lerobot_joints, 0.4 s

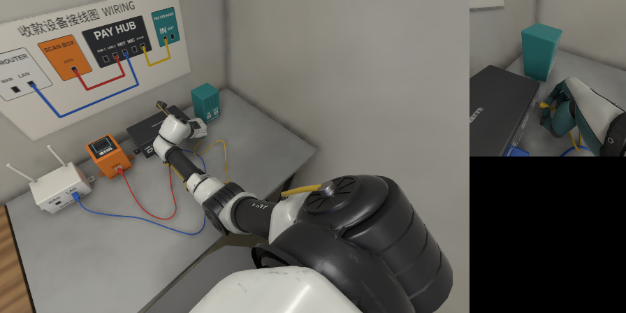R joints 33 1 58 -39 -69 106, 615 -339 27, 43 1 -90, 0 -100 -1, 1, tips 19 35 106, 19 56 108, 7 45 62, -10 43 56, -22 42 50. Torso joints 387. Base. Head -43 52. Camera 55 -54 662, 44 -42 -79, -68 -74 1
{"j1.pos": 32.6, "j2.pos": 0.6, "j3.pos": 57.9, "j4.pos": -38.8, "j5.pos": -69.4, "j6.pos": 105.8, "grip.pos": 1, "thumb_x.pos": 18.6, "thumb_y.pos": 34.7, "thumb_z.pos": 106.3, "index_x.pos": 18.6, "index_y.pos": 55.8, "index_z.pos": 108.2, "middle_x.pos": 6.5, "middle_y.pos": 45.0, "middle_z.pos": 62.5, "ring_x.pos": -10.5, "ring_y.pos": 43.0, "ring_z.pos": 55.7, "little_x.pos": -22.2, "little_y.pos": 41.9, "little_z.pos": 50.5, "t1.pos": 386.8, "forward.pos": 0.0, "left.pos": 0.0, "turn_left.pos": 0.0, "pan.pos": -42.7, "tilt.pos": 51.6}

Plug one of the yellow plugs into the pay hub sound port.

{"j1.pos": 33.6, "j2.pos": 0.6, "j3.pos": 56.1, "j4.pos": -39.0, "j5.pos": -68.8, "j6.pos": 106.3, "grip.pos": 0, "thumb_x.pos": 18.7, "thumb_y.pos": 39.9, "thumb_z.pos": 103.5, "index_x.pos": 19.5, "index_y.pos": 50.9, "index_z.pos": 105.3, "middle_x.pos": 6.5, "middle_y.pos": 45.3, "middle_z.pos": 63.3, "ring_x.pos": -10.7, "ring_y.pos": 43.2, "ring_z.pos": 55.5, "little_x.pos": -21.9, "little_y.pos": 41.9, "little_z.pos": 50.3, "t1.pos": 386.8, "forward.pos": 0.0, "left.pos": 0.0, "turn_left.pos": 0.0, "pan.pos": -42.6, "tilt.pos": 51.6}
